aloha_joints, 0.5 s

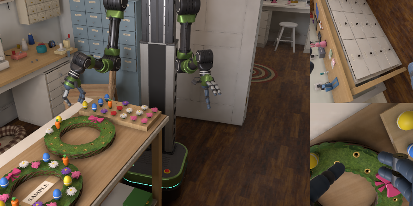R joints 4 12 107 -18 -82 -155, 573 -292 994, 1 0 -100, -84 54 -1, 45, tips 0 -31 145, 12 31 147, -12 31 147. L joints 30 -8 132 0 -108 0, 458 438 1048, 71 41 -56, -49 -28 -83, 126, tips 0 75 145, 12 -74 147, -12 -74 147. Torso joints 706. Base. Camera 1920 541 1795, -85 -24 -47, -27 96 0
[0.524, -0.140, 2.307, 0.001, -1.892, 0.003, 1.00, 0.000, 0.075, 0.145, 0.012, -0.074, 0.147, -0.012, -0.074, 0.147, 0.073, 0.201, 1.863, -0.319, -1.427, -2.700, 0.36, 0.000, -0.031, 0.145, 0.012, 0.031, 0.147, -0.012, 0.031, 0.147, 0.706, 0.000, 0.000, 0.000]

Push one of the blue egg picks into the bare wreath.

[0.522, -0.139, 2.305, 0.001, -1.891, 0.003, 1.00, 0.000, 0.075, 0.145, 0.012, -0.074, 0.147, -0.012, -0.074, 0.147, -0.106, -0.119, 2.227, -0.416, -1.535, -2.560, 0.36, 0.000, -0.032, 0.145, 0.012, 0.031, 0.147, -0.012, 0.031, 0.146, 0.706, 0.000, 0.000, 0.000]
